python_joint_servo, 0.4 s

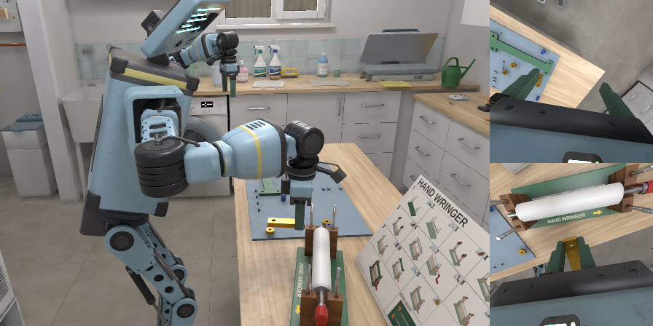R joints 105 103 -84 112 -88 92 35, 302 -564 202, 1 0 -100, -44 -90 -1, 23. L joints 122 63 -79 117 -73 108 -122, 388 304 335, 0 0 -100, 0 100 0, 110. Torso joints 472. Base. Camera -74 -1290 689, 29 88 -38, 95 -32 -1
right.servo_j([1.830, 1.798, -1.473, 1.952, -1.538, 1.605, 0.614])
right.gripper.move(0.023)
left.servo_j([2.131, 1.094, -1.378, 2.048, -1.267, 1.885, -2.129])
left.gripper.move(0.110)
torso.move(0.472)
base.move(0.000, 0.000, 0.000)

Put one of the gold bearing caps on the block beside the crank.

right.servo_j([1.786, 1.744, -1.397, 1.535, -1.555, 1.647, 0.283])
right.gripper.move(0.000)
left.servo_j([2.130, 1.094, -1.378, 2.047, -1.268, 1.885, -2.130])
